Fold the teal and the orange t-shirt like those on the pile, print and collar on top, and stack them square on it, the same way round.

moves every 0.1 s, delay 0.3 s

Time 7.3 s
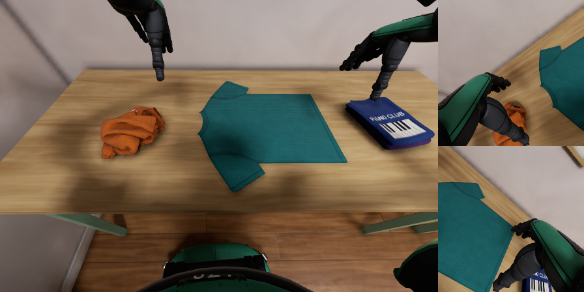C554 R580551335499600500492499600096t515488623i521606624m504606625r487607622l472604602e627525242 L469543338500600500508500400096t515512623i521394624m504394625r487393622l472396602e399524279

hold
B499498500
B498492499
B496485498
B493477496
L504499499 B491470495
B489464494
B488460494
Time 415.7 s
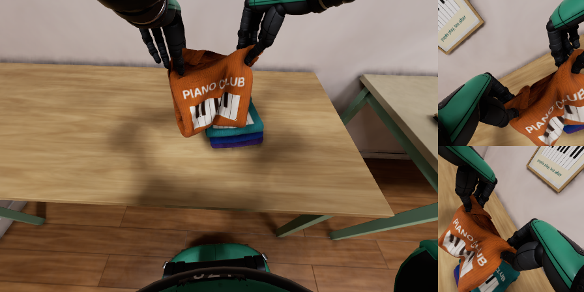C554 R514540338476596512433474569003t521537625i522557627m502552627r487547621l472549609e611515271 L480541331504598522514521403004t513467625i522448626m503448628r487451623l473451609e397510276

B498469510
B498473508
B498478507
B499483506
B500489503
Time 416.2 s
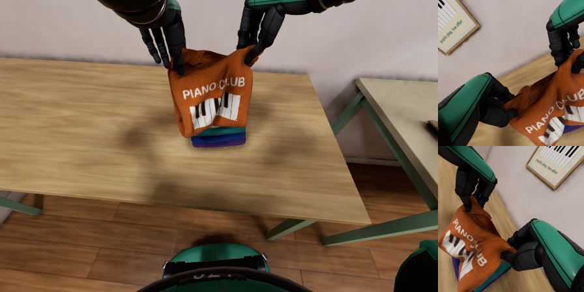C554 R514540338476596512433474569003t522537625i522557627m502552626r487547621l472549609e612515272 L480541331504598522514521403004t513467625i522448626m503448628r487451623l473451609e397510276

B500494501
hold
hold
hold
hold
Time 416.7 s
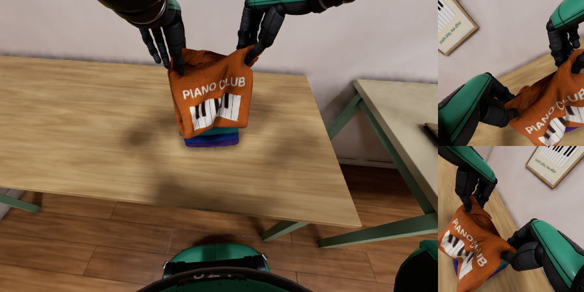C554 R514540338476596512433474569002t522537625i522557627m502552626r487547621l472549609e613515272 L480541331504598522514521403004t513467625i522448626m503448628r487451623l473451609e399510276

hold
hold
hold
hold
hold
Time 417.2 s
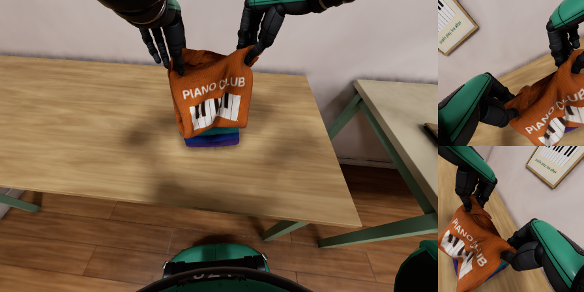C554 R514540338476596512433474569002t522537625i522557627m502552626r487547621l472549609e613515272 L480541331504598522514521403004t513467625i522448626m503448628r487451623l473451609e399510276

hold
hold
hold
hold
hold
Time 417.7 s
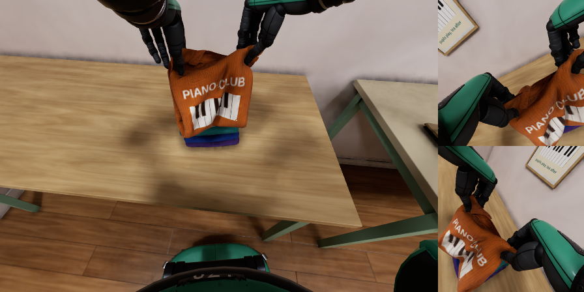C554 R514540338476596512433474569002t522537625i522557627m502552626r487547621l472549609e613515272 L480541331504598522514521403004t513467625i522448626m503448628r487451623l473451609e399510276

hold
hold
hold
hold
hold
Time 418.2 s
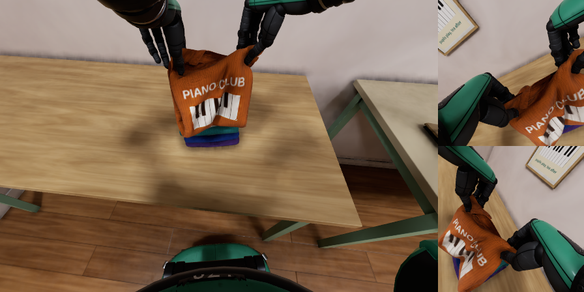C554 R514540338476596512433474569002t522537625i522557627m502552626r487547621l472549609e613515272 L480541331504598522514521403004t513467625i522448626m503448628r487451623l473451609e399510276

hold
hold
R500500503 L499500502
R499501506500499500500 L498501505
R499503508 L496503508
R499503508500500500500 L496503509
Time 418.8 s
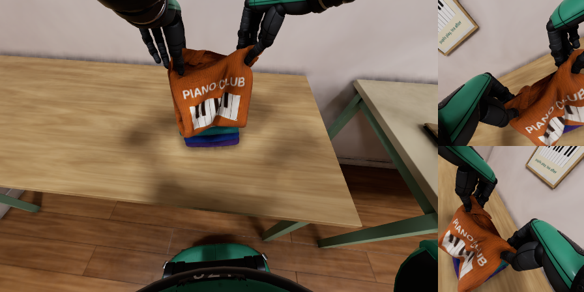C554 R514540338476596512433474569002t522537625i522557627m502552626r487547621l472549609e613515272 L480541331504598522514521403004t513467625i522448626m503448628r487451623l473451609e399510276

R499503508500501500500 L496503509500501500500
R499504508500502500500 L496504509
R499505509 L496505510500501500500
R499506509500501500500 L496506511500501500500
R499507509500501500500 L496507511500501500500
